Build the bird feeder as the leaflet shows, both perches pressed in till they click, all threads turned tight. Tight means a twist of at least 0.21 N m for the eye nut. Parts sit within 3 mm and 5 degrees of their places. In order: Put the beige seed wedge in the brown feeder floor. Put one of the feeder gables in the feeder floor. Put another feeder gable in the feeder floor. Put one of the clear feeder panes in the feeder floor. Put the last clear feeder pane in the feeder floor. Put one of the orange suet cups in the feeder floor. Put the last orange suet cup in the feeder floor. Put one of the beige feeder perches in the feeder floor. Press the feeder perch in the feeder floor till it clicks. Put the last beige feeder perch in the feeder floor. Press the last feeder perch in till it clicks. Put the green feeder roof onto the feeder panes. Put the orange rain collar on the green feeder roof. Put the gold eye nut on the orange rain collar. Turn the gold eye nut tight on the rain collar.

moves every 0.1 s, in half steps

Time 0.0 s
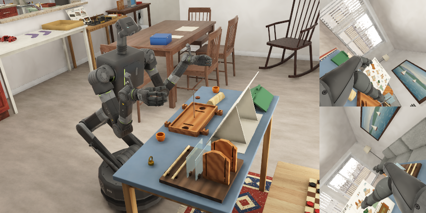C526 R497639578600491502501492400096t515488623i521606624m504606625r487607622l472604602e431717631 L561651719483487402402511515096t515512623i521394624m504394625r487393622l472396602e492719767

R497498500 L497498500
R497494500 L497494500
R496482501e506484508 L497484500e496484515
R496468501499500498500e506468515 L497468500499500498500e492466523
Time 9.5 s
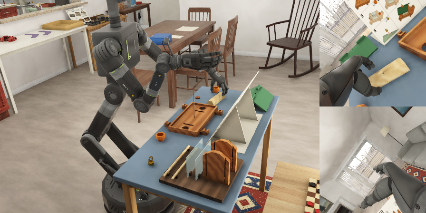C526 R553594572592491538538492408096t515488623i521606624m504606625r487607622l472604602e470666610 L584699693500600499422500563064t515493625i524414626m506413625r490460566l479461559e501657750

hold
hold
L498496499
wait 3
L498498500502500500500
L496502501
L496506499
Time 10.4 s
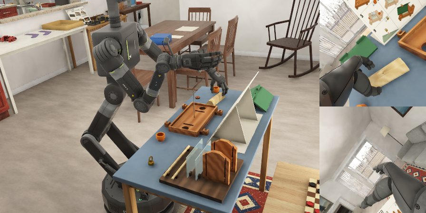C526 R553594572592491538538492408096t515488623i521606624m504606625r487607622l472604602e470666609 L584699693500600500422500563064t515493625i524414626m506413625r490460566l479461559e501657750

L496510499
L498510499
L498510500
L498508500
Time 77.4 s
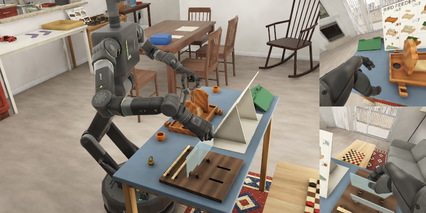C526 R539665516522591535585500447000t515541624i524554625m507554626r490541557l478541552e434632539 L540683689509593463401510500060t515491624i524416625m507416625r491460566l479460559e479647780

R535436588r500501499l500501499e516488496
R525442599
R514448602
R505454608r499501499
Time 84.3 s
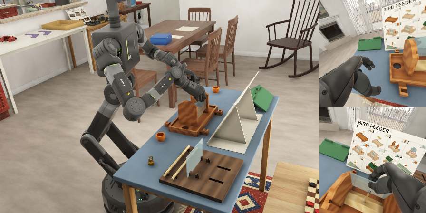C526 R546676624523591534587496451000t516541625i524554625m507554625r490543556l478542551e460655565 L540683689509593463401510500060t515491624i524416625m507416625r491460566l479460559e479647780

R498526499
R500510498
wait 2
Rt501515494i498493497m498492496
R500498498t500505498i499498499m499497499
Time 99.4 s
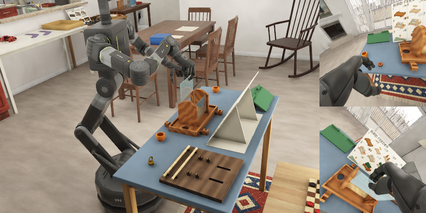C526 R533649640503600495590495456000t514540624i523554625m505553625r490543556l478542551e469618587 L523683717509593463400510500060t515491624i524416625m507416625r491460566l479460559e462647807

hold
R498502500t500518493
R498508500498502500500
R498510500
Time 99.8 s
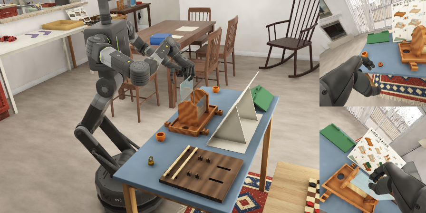C526 R533650641502600494589495455000t514540624i523554625m505553625r490543556l478542551e469618587 L523683717509593463400510500060t515491624i524416625m507416625r491460566l479460559e462647807

R500510498
R500510498
R500510498
R498510499
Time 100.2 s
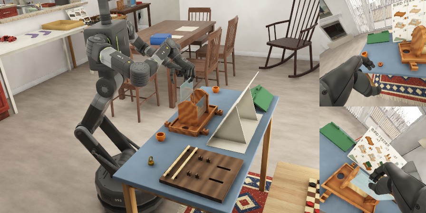C526 R533652641502600494589495455000t514540624i523554625m505553625r490543556l478542551e469619587 L523683717509593463400510500060t515491624i524416625m507416625r491460566l479460559e462647807

R498510499
R498510499
R500510498
R500510498
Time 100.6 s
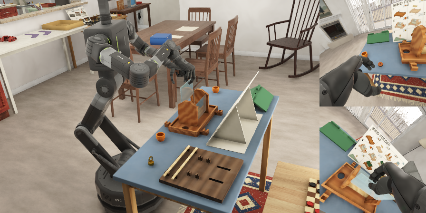C526 R533655641502600494589495455000t514540624i523554625m505553625r490543556l478542551e469620587 L523683717509593463400510500060t515491624i524416625m507416625r491460566l479460559e462647807

R498510499
R498510499
R498508499
hold
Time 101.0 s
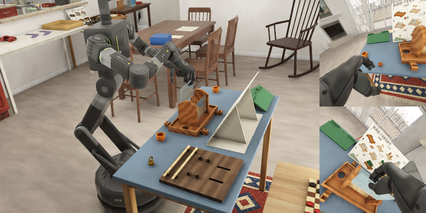C526 R533657640502600494589495455000t514540624i523554625m505553625r490543556l478542551e468621587 L523683717509593463400510500060t515491624i524416625m507416625r491460566l479460559e462647807

hold
hold
R500514500
R500532500
R498546500
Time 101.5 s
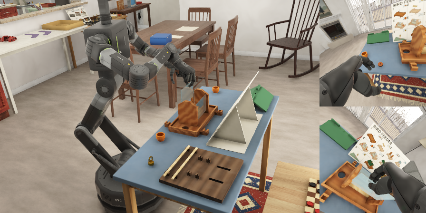C526 R533660641502600494589495455000t514540624i523554625m505553625r490543556l478542551e468623587 L523683717509593463400510500060t515491624i524416625m507416625r491460566l479460559e462647807

R498548499e489518498
R498552499501500498500e489518498
R498552499
R498552500
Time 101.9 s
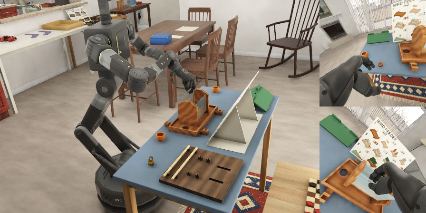C526 R533670641503600495589495455000t514540624i523554625m505553625r490543556l478542551e466627588 L523684717509593463400510500060t515491624i524416625m507416625r491460566l479460559e462647807

R500546500
R498536500
R498524499
R498512500
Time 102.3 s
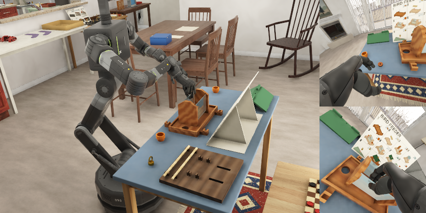C526 R533678641503600495589495455000t514540624i523554625m505553625r490543556l478542551e464631588 L523683717509593463400510500060t515491624i524416625m507416625r491460566l479460559e462647807

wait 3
R500498498t500509497i500497499m500494497
Rt501500500i500499500m500499500
R500496498t500499500i500501500m500501500
Rt500499500i500502500m500502500
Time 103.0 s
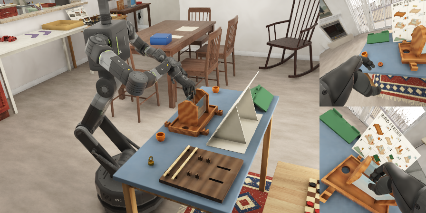C526 R533678641503600495589495455001t514538624i523555625m505554626r490543556l478542551e464631588 L523683717509593463400510500060t515491624i524416625m507416625r491460566l479460559e462647807

Rt500499500i500503500m500502500
Rt500498500i500503500m500503500
Rt500495500i500505500m500506500r500499504l500499503
hold
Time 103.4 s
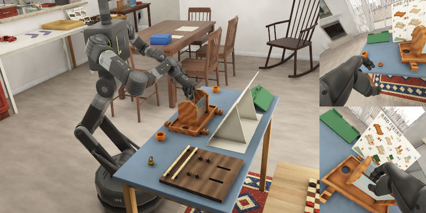C526 R533678641503600495589495455009t514535624i523559625m505559626r490542558l478541552e464631588 L523683717509593463400510500060t515491624i524416625m507416625r491460566l479460559e462647807

Rt501496500m501504500r500498507l501498506
Rr500500504l500499503
R498490500r500501503l500500503
R498472500r500500502l500500502
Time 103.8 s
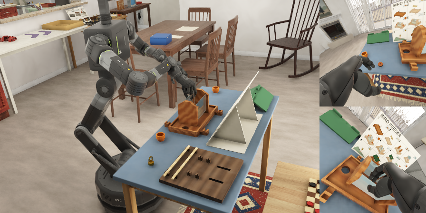C526 R533677641503600495589495455014t515532624i523561625m506561626r490542563l478540557e464631588 L523683717509593463400510500060t515491624i524416625m507416625r491460566l479460559e462647807

R483458490503500497500r500500502
R454454472513504493500e460482450
R425464450522506491500r500499501l501500501e420484422
R405478434528508487500r500499501e384486406
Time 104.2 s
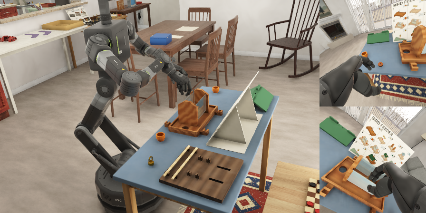C526 R524670635508600504588495452014t515532624i523561625m506561626r490541565l478540558e457628580 L523683717509592463400510500060t515491624i524416625m507416625r491460566l479460559e462647807

R399498421532508486500t500494500i500506500m500506499e353484405
R404512415531508485500t500489500i500511500m500511499r500499501l500499501e334470413
R416524411531508485500t500484500i500516500m500516500e329452429
R427536406530508487500t500482500i500517500m500517500
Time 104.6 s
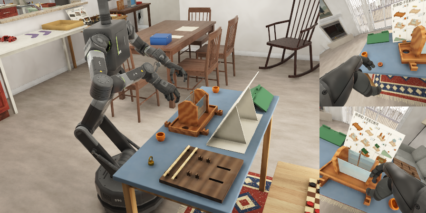C526 R506673619520595524584496447040t515520625i523574625m506575625r490540566l478539559e426622564 L523683717509593463401510500060t515491624i524416625m507416625r491460566l479460559e462646807

R438546401526508488500i500513500m500513500
R449552397524506488500m500507500
R456554397522504491500
R459554395519504492500
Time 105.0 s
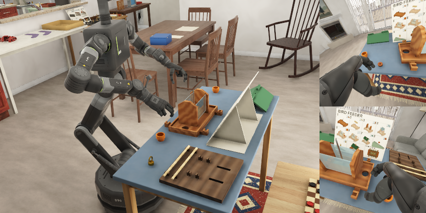C526 R496682600528588538582499443059t515510624i523584625m507584625r490540566l478539560e403609559 L523683717509593463401510500060t515491624i524416625m507416625r491460566l479460559e462647807

R456548399515504492500
R453544404511504493500
R457538422509502496500
R468532452
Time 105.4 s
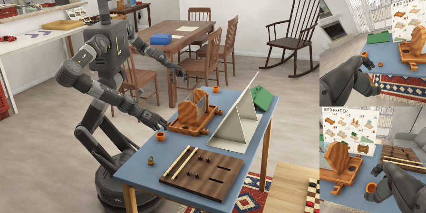C526 R487691583532584543581499441059t515510624i523584625m507584625r490540566l478539560e395602559 L523683717509593463401510500060t515491624i524416625m507416625r491460566l479460559e462647807

R482522475
R494510493
hold
R502500501500500502500
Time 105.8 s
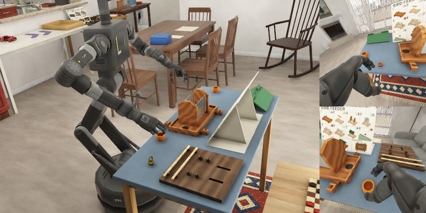C526 R485693581532584544581500441059t515510624i523584625m507584625r490540566l478539560e394601559 L523683717509593463401510500060t515491624i524416625m507416625r491460566l479460559e462647807

hold
R502498501
hold
hold
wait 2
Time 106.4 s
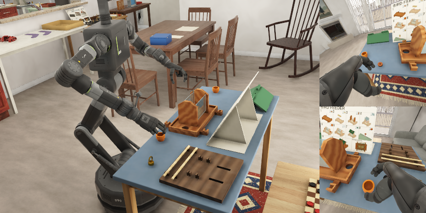C526 R485693581532584544581500441059t515510624i523584625m507584625r490540566l478539560e394601559 L523683717509593463401510500060t515491624i524416625m507416625r491460566l479460559e462647807

R504498501
R507498503
hold
hold
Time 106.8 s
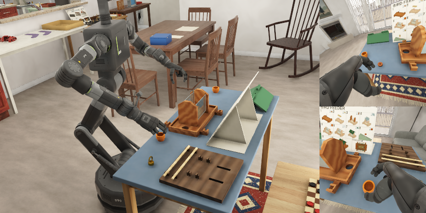C526 R486693581532584544581500441059t515510624i523584625m507584625r490540566l478539560e395602559 L523683717509593463401510500060t515491624i524416625m507416625r491460566l479460559e462647807

hold
R503512503500500498500
R505526505
R506538509
